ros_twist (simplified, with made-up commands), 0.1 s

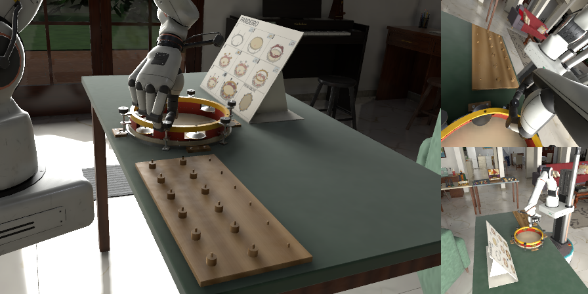R 495 165 54, 0 -1 -100, -84 -54 0, 8, tips 24 46 154, 26 86 156, 9 64 90, -15 60 80, -31 60 72. Base. Camera -70 -664 426, 62 69 -38, 76 -65 6

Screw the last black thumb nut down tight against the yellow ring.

twist: {linear: {x: 0.010, y: 0.006, z: 0.004}, angular: {x: 0.00, y: 0.01, z: -1.80}}
gripper: {position: 0.000}
thumb: {thumb_x: 0.000, thumb_y: 0.000, thumb_z: 0.000}
index: {index_x: 0.000, index_y: 0.000, index_z: 0.000}
middle: {middle_x: 0.000, middle_y: 0.000, middle_z: 0.000}
ring: {ring_x: 0.000, ring_y: 0.000, ring_z: 0.000}
little: {little_x: 0.000, little_y: 0.000, little_z: 0.000}
cmd_vel: {linear: {x: 0.000, y: 0.000}, angular: {z: 0.00}}
